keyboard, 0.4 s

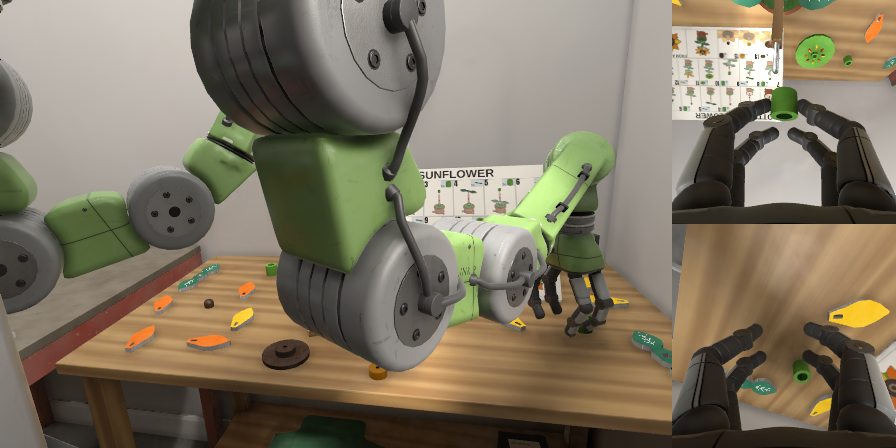R 351 344 598, 0 100 0, -30 0 95, 45, tips 18 -31 147, 18 30 147, -18 30 147, -18 -30 146. L -1 54 752, 15 76 63, -97 0 24, 25, tips 19 20 147, 18 -21 147, -18 -13 145, -18 12 145. Base. Camera 402, -2 26 97, 100 7 0

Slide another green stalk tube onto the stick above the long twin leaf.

L> d3 f2 s20 x16 thumb 0 -4 -2 index 0 5 -1 middle 0 4 -2 ring 0 -4 -2
